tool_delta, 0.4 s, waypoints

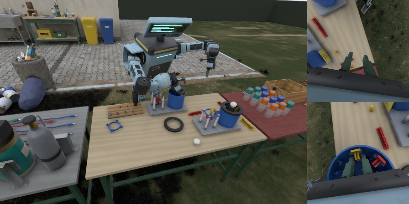R 277 693 1077, 55 83 14, 25 0 -97, 23. L 522 562 1218, 0 100 -1, 34 1 94, 32. Base. Camera 833, 3 59 80, 100 -4 0

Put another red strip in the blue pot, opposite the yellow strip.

R514513446500496507500 L461496541520489446500 B500500500
